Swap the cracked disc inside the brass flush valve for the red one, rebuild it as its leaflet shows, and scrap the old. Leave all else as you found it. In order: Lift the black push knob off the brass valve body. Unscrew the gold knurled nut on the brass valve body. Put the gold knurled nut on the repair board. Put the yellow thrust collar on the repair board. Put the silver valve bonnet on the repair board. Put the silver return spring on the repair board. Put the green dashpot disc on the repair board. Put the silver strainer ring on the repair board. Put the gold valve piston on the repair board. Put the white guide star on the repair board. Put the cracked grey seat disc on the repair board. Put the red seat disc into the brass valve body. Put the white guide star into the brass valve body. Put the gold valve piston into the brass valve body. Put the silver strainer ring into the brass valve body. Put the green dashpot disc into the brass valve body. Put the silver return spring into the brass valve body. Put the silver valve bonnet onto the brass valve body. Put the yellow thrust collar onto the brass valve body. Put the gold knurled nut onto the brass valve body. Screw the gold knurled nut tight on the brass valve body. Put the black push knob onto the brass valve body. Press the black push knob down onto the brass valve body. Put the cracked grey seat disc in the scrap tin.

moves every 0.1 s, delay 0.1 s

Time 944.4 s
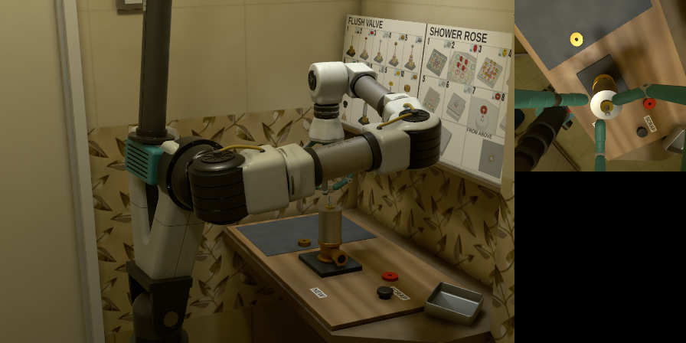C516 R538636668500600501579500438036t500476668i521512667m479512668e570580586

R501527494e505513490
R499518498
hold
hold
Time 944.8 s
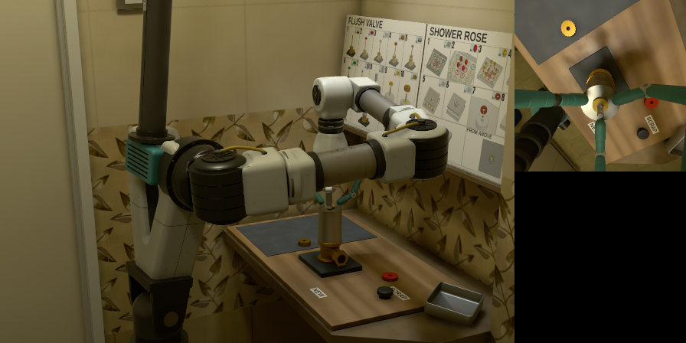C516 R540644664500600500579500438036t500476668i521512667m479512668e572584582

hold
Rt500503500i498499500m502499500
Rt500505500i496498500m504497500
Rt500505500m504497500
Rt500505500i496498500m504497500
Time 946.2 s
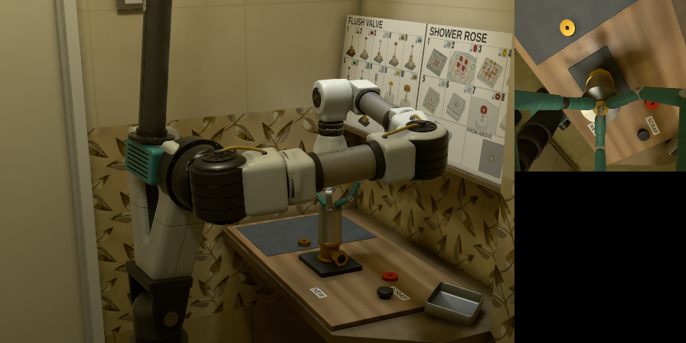C516 R540646664500600500579500438015t500488665i513508666m488507667e572584582

R498472501t500504499m507496497
R498465501
R498466502
R498475505
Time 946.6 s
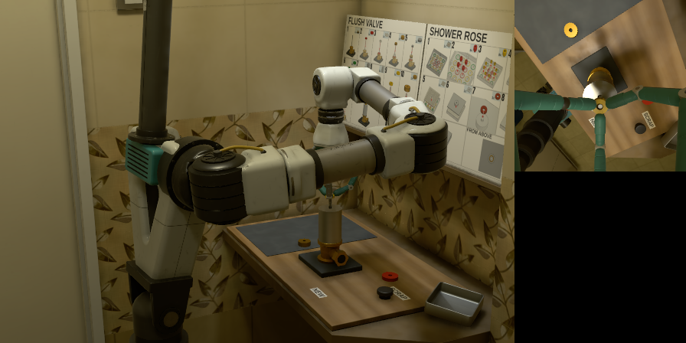C516 R540637664500600500579500438015t500487666i513507666m488507667e572581583

R498490513
R498503524
R497517537
R496527547
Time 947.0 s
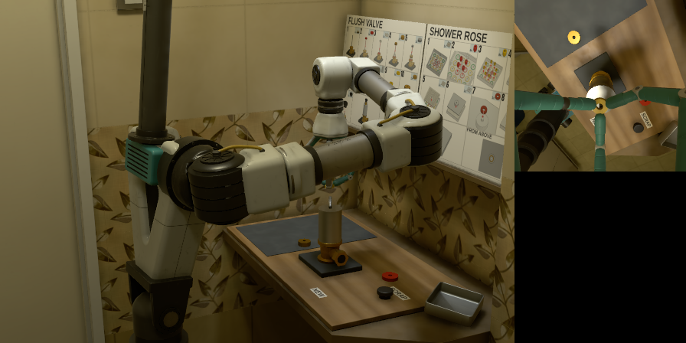C516 R540634669500600500579500438015t500487666i513507666m488507667e570578586

R496535552
R496539552
R496543550
R496546546
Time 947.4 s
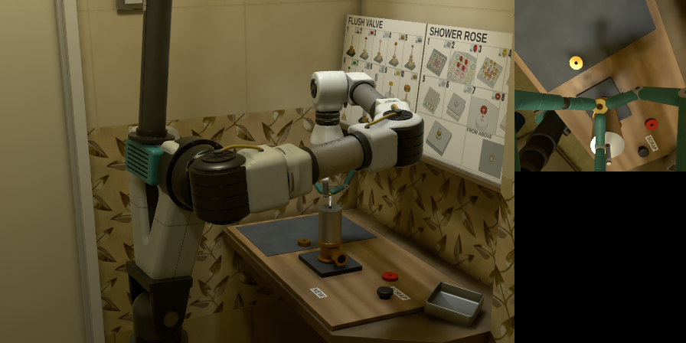C516 R539646686500600499579500438015t500487666i513507666m488507667e565582600

R497552538
R498555530
R499557518
R498555508
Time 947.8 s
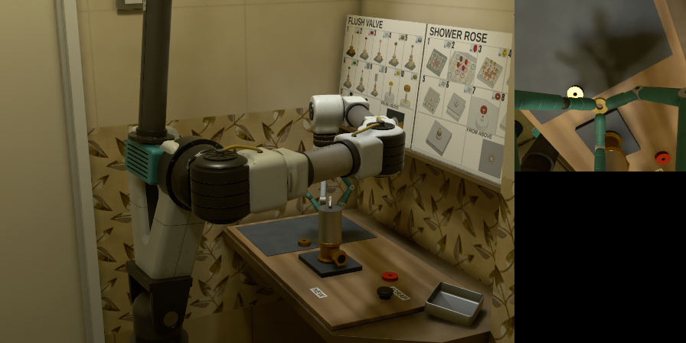C516 R539661697500600499579499438015t500487666i513507666m488507667e558591611

R498546502
R498534500
R499521500
R499513500
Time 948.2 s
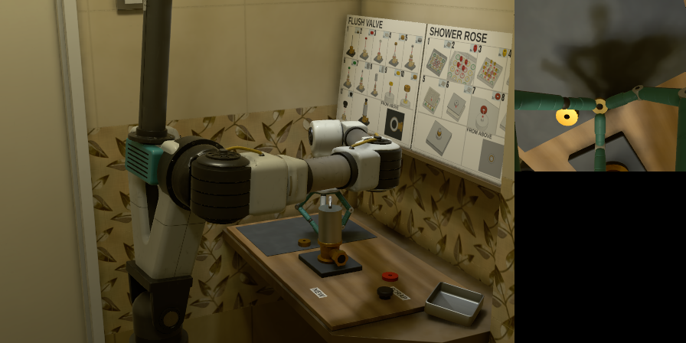C516 R539677699500600499579500438015t500487666i513507666m488507667e557599612

R499507500
Rt500503498i494498497m505498497
R499501500t500501499i498499499m502499499
Rt500499500i501500500m499500500
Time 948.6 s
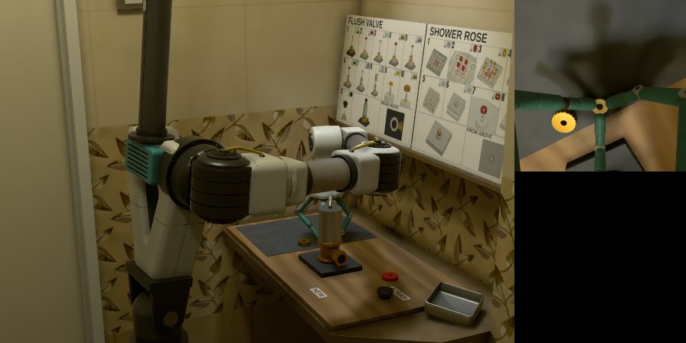C516 R539681699500600500579500438015t500487666i513507666m488507667e556601612

Rt500498500i501501500m499501500
Rt500498500i502501500m498501500
Rt500497500i503502500m497502500
Rt500492501i507504501m493504501
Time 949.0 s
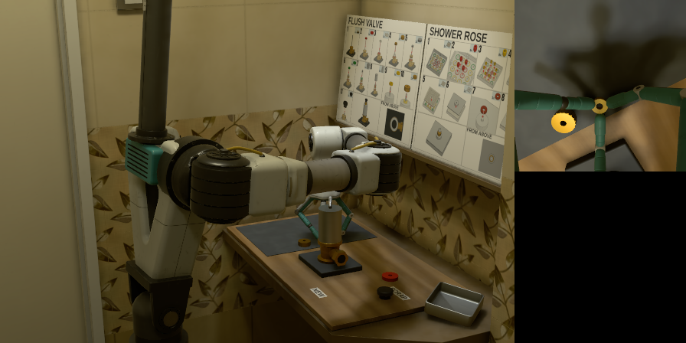C516 R539681699500600500579500438018t500486666i514508667m487507667e556601612

Rt500491502m493504501
hold
hold
Rt500499500
hold
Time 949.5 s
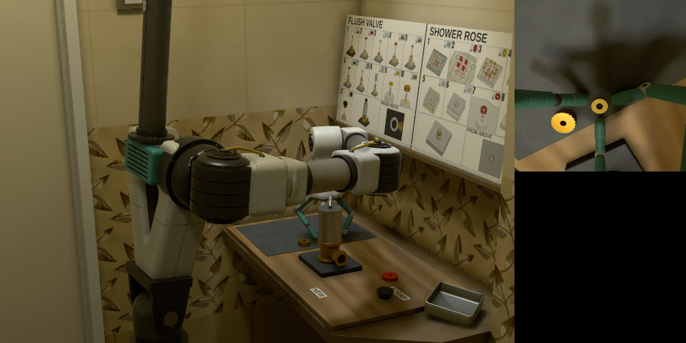C516 R539681699500600500579500438035t500476668i521512667m479512668e556601612

hold
R498492500
R498483500t500498500i502502500m497502500
R499467499t500492505i507504505m493505505
R499453497t500487520i512507520m488507520
R499443491t500488525i511506525m489506525
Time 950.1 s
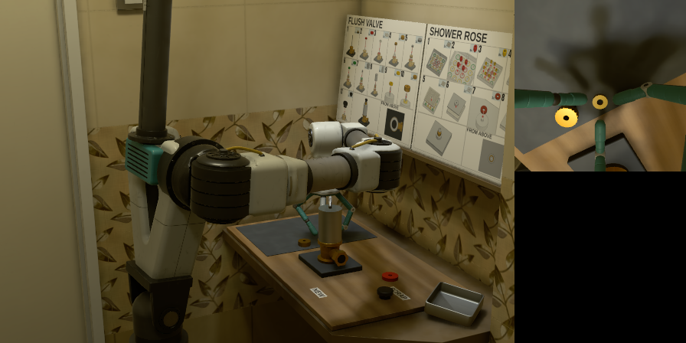C516 R539676699500600500579500438042t500473669i523514669m476514669e557599612

R499438485i507504519
R500436478t500498507
R500437473m500500502
R500439469
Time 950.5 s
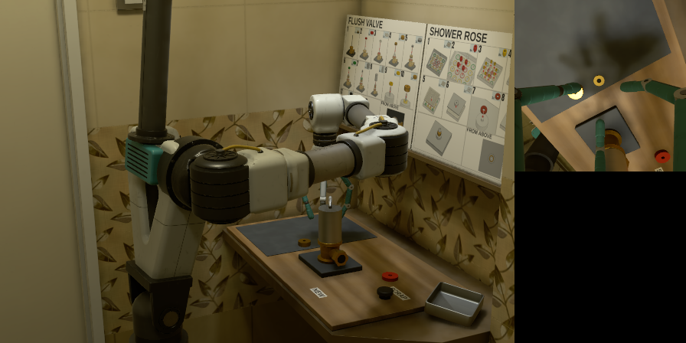C516 R539657695500600500579500438068t500460694i535520694m465520693e560589608

R500442465
R501444460
R501448456
R501457454e514471462
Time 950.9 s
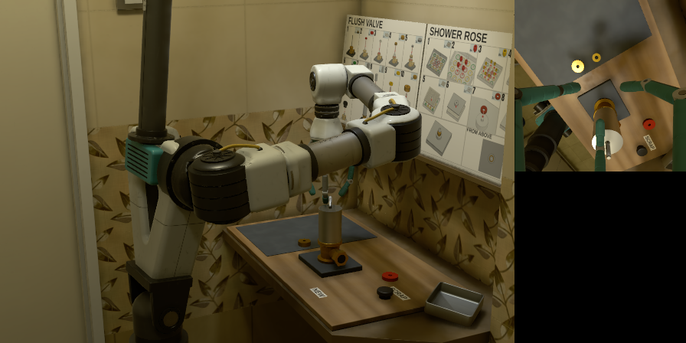C516 R539637684500600501579500438069t500460694i535520694m465520694e564579599

R500469454e514475459
R500490460e513487464
R499511469e512504473
R500533482e510516483
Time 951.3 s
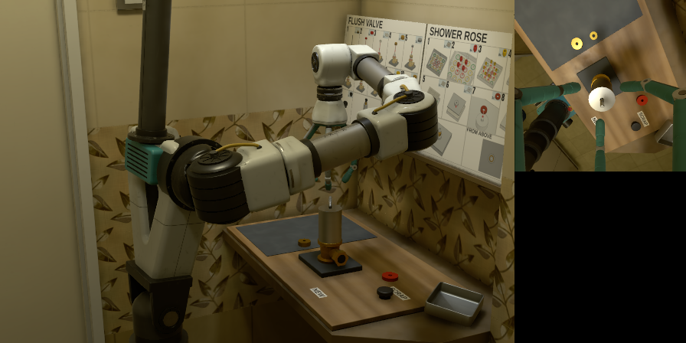C516 R540626669501600501579500438069t500460694i535520694m465520694e569571586

R499546492e509525489
R498552497
R498552500
R498543500
